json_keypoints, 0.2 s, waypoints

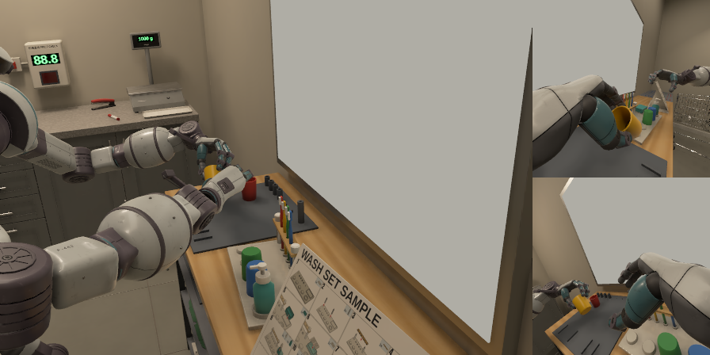R 674 -20 270, -7 86 -50, 89 28 36, 78, tips 21 9 154, 34 107 155, 9 107 155. L 669 315 197, -8 -79 -61, -75 44 -48, 52, tips 21 -21 153, 34 -94 155, 9 -93 154. Base. Camera 613 -1239 762, 14 92 -36, 98 -17 -5
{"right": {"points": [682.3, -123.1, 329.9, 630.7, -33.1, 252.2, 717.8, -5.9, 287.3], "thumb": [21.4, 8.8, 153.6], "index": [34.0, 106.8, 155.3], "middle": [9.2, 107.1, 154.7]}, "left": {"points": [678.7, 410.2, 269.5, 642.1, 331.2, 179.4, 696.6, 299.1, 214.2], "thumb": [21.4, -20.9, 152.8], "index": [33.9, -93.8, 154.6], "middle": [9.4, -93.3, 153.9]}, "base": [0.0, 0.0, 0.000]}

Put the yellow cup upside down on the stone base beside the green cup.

{"right": {"points": [674.8, -125.9, 323.9, 626.8, -25.5, 257.4, 714.8, -5.7, 296.1], "thumb": [21.4, 9.0, 153.6], "index": [34.0, 107.0, 155.3], "middle": [9.2, 107.3, 154.8]}, "left": {"points": [684.2, 393.2, 269.0, 650.0, 305.4, 189.4, 693.0, 280.9, 218.6], "thumb": [22.5, -35.4, 150.9], "index": [33.5, -86.3, 153.5], "middle": [9.2, -86.6, 152.3]}}
